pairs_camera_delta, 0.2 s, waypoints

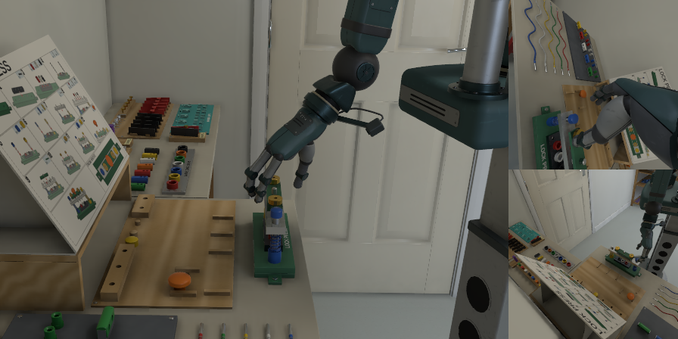R 40 30 995, -21 81 55, -79 19 -58, 77, tips 16 1 125, 24 92 126, 6 94 125. Base. Camera 558, 3 -93 -37

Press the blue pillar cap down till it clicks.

position x=+1 y=-3 z=-1 rotation rx=-1.1 ry=+1.3 rz=-0.1 grip=-17 thumb thumb_x=-1 thumb_y=+11 thumb_z=+0 index index_x=+0 index_y=-7 index_z=+0 middle middle_x=+0 middle_y=-12 middle_z=+0 | base forward=+0 left=+0 turn_left=+0.0
